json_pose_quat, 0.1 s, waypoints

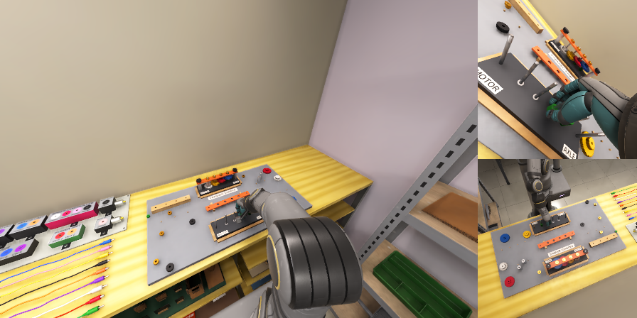R 412 -75 47, 0 0 -100, 100 3 0, 10, tips 13 27 105, 20 49 105, 5 51 105. Base. Camera 20 121 625, 76 -35 -55, -42 -91 0
{"arm": {"position": [0.412, -0.075, 0.047], "rotation": [0.001, -0.698, -0.716, 0.001], "gripper": 0.010, "thumb": [0.013, 0.027, 0.105], "index": [0.020, 0.049, 0.105], "middle": [0.005, 0.051, 0.105]}, "base": [0.000, 0.000, 0.000]}

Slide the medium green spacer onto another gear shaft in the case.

{"arm": {"position": [0.413, -0.075, 0.047], "gripper": 0.023, "thumb": [0.013, 0.021, 0.105], "index": [0.020, 0.058, 0.105], "middle": [0.005, 0.057, 0.105]}, "base": [0.001, 0.000, -0.001]}
